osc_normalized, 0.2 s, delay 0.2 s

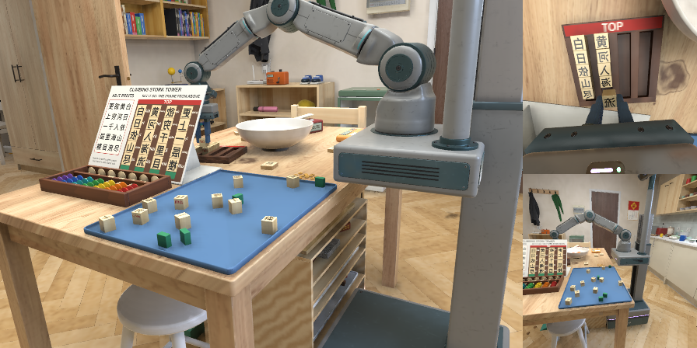R 716 23 75, 1 0 -100, -98 -22 -1, 23. Base. Camera -159 1058 334, 51 -81 -28, -85 -52 -5

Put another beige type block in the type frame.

[0.000, 0.000, 0.000, 0.001, 0.006, -0.002, 0.76, 0.000, 0.000, 0.000]
